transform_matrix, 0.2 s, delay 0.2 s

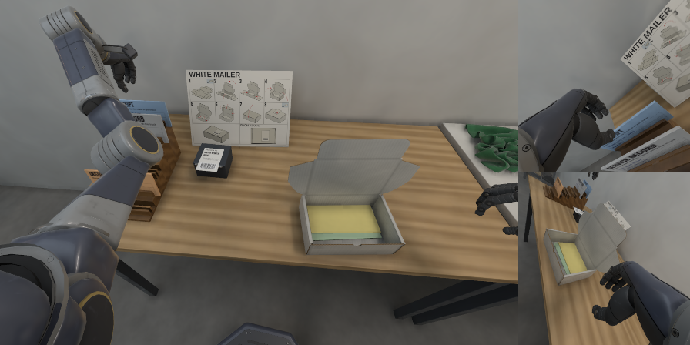R 449 -443 1007, 11 14 -99, 62 77 17, 42, tips 15 19 124, 21 76 125, 4 76 125, -13 76 122, -28 78 109. L 682 550 1097, 10 22 -97, -98 -12 -13, 30, tips 16 -24 125, 21 -69 126, 4 -69 125, -13 -70 121, -27 -72 109. Base. Head 11 49. Camera 110 15 1439, 64 13 -75, 20 -98 0
right matrix: -0.780 0.617 0.105 0.449 0.626 0.768 0.136 -0.443 0.003 0.172 -0.985 1.007; gripper: 0.042; thumb: 0.015 0.019 0.124; index: 0.021 0.076 0.125; middle: 0.004 0.076 0.125; ring: -0.013 0.076 0.122; little: -0.028 0.078 0.109
left matrix: 0.147 -0.984 0.099 0.682 -0.968 -0.122 0.221 0.550 -0.205 -0.128 -0.970 1.097; gripper: 0.030; thumb: 0.016 -0.024 0.125; index: 0.021 -0.069 0.126; middle: 0.004 -0.069 0.125; ring: -0.013 -0.070 0.121; little: -0.027 -0.072 0.109
base: 0.000 0.000 0.000
head: 0.201 0.851

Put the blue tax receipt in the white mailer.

right matrix: -0.780 0.617 0.105 0.449 0.626 0.768 0.137 -0.443 0.004 0.172 -0.985 1.007; middle: 0.004 0.075 0.125; ring: -0.013 0.075 0.122
left matrix: 0.145 -0.984 0.106 0.687 -0.968 -0.119 0.221 0.563 -0.204 -0.135 -0.970 1.055; gripper: 0.029; thumb: 0.015 -0.025 0.125
head: 0.199 0.852
